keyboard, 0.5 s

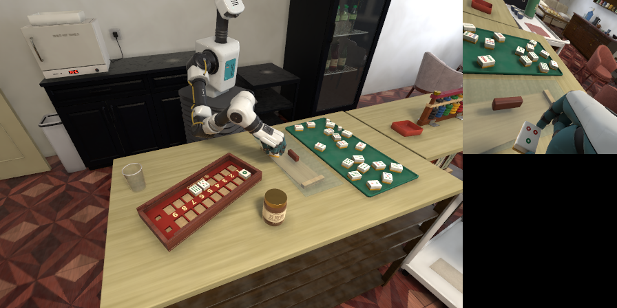R 152 527 718, 16 98 14, 93 -10 -35, 21, tips 15 22 125, 15 71 125, 7 45 62, -10 42 56, -22 41 51. Base. Camera 611, -2 60 80, 100 3 0

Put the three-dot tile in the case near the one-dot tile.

> a98 f1 s64 e13 x16
